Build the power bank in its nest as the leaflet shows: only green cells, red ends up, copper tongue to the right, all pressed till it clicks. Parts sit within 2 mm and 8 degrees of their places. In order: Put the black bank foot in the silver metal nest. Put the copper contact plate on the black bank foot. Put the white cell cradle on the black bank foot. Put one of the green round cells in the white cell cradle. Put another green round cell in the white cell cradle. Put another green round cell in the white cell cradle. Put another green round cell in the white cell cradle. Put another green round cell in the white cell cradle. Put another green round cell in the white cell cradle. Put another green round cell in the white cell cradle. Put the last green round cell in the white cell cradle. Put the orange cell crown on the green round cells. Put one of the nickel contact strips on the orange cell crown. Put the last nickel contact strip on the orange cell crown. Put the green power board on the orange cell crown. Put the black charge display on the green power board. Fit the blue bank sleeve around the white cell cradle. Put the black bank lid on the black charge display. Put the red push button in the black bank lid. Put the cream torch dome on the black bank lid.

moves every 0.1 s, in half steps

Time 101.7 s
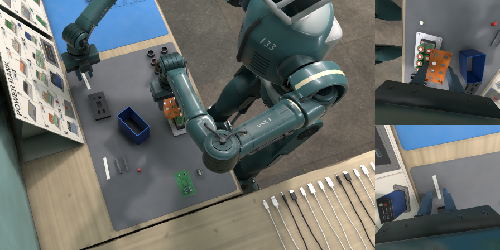C561 R430850483500600500591500541026e479771535 L503834449500600500406500465045e532770380

L549510517
L542514514e500498500
L528514511
L512512508
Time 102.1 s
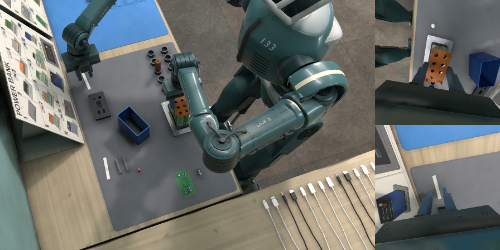C561 R430850483500600500591500541026e479771535 L511836452500600500406500465045e532770380

L502514505
L499518502
L500518500
L500512500
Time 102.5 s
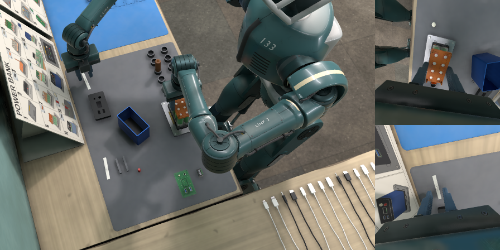C561 R430850483500600500591500541026e479771535 L511840452500600500406500465045e532772380

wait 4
L500500500
hold
hold
hold
L500500500500500500511
